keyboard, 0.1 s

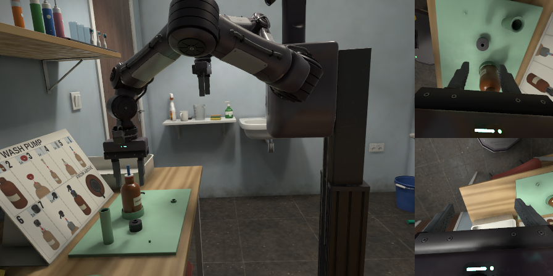R -13 52 1156, 0 100 0, -18 0 -98, 110. L -229 268 733, 0 100 0, -100 0 -3, 52. Base. Camera 415, -1 21 98, 100 5 0

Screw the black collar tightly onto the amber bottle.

L> d1 f19 s4
